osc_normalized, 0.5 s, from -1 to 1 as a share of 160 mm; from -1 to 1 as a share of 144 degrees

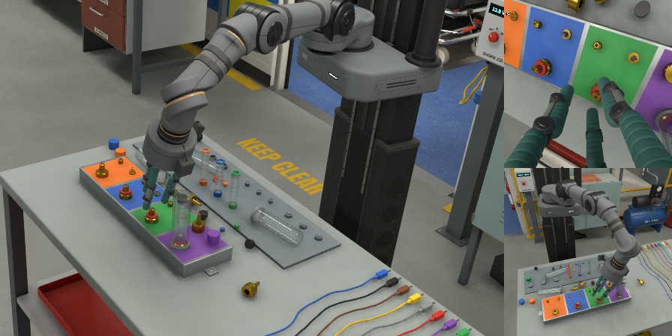R 660 198 94, 3 -35 -94, -93 33 -16, 38. Base. Camera 1232 1496 990, -46 -74 -50, -87 48 9

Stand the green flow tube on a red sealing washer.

[-0.573, -0.027, 0.167, 0.105, 0.011, -0.001, 0.45, 0.000, 0.000, 0.000]
